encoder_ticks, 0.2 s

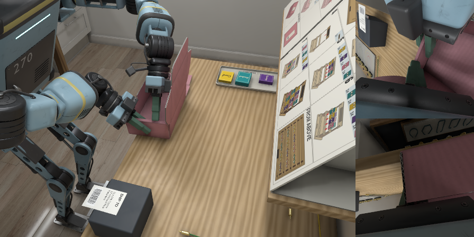R joints 119 29 -116 118 27 -75 -72, 549 -104 37, 76 2 -64, -2 100 0, 9. L joints 116 11 -98 73 -71 48 -119, 578 -93 84, 7 -60 -80, -8 79 -61, 0. Torso joints 413. Base. Camera 837 -690 682, -22 69 -69, 96 27 -3
3397,2377,727,3395,2360,1193,1226,9,3368,2174,928,2883,1244,2592,692,0,413,0,0,2048

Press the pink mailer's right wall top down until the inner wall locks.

3398,2377,724,3401,2344,1189,1228,0,3365,2164,907,2876,1253,2578,685,0,412,0,0,2048
